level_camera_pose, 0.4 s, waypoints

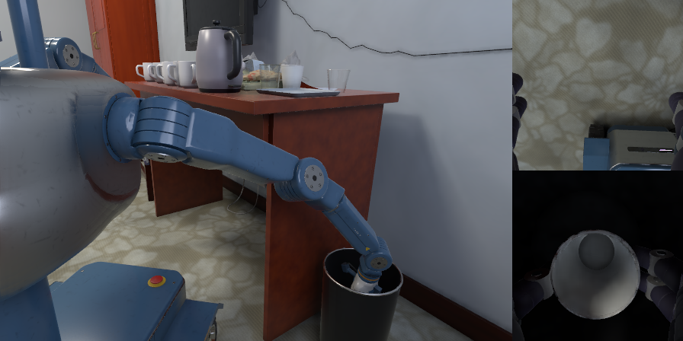R 316 697 755, -5 98 20, 76 -9 64, 57, tips 0 -40 146, 12 34 146, -12 34 146. L -509 356 1181, 0 100 0, 99 0 -17, 126, tips 0 75 145, 12 -74 147, -12 -74 147. Camera 825, 0 32 95, 100 -1 0
R579674439495598520576491564057t500500500i500500500m500500500 L373589545500600500599500483126t500500500i500500500m500500500

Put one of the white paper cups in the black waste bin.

R579680439495598520577491564042t500502500i500498500m500498500 L373595545500600500599500483126
